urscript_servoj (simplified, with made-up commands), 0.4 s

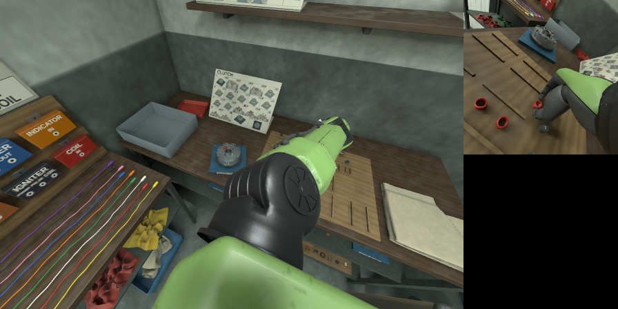R joints -57 62 26 71 54, 2 -670 34, 0 1 -100, 98 17 0, 14, tips 15 26 125, 15 67 126, 7 43 74, -10 41 66. Torso joints 801. Base. Head -66 52. Camera 80 -69 699, 25 -56 -79, -91 -41 0
servoj([-0.9898, 1.0799, 0.4593, 1.2383, 0.9419])
rq_move(219)
set_thumb([0.015, 0.026, 0.125])
set_index([0.015, 0.067, 0.126])
set_middle([0.007, 0.043, 0.074])
set_ring([-0.010, 0.041, 0.066])
set_torso([0.801])
set_base([0.000, 0.000, 0.0000])
set_head([-1.1527, 0.9089])

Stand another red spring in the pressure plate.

servoj([-0.9843, 1.0748, 0.4604, 1.2248, 0.9460])
set_index([0.014, 0.067, 0.126])
set_middle([0.006, 0.043, 0.074])
set_ring([-0.010, 0.040, 0.065])
set_base([0.000, 0.000, -0.0001])
